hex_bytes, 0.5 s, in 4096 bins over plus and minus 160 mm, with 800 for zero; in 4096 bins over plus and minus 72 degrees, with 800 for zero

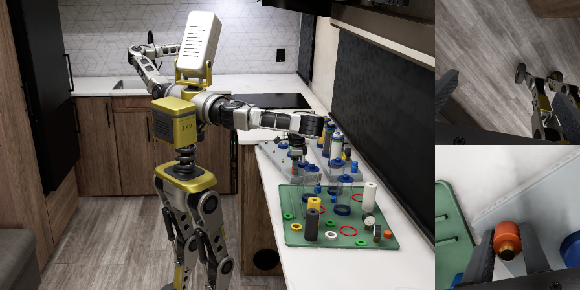R 326 808 1666, 0 100 0, 10 0 100, 28. L -136 566 2191, 0 100 0, 68 0 -74, 110. Base. Camera 862, -1 38 93, 100 1 0

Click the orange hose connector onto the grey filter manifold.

8008007F2800800800A4F800800800800800800000800800800
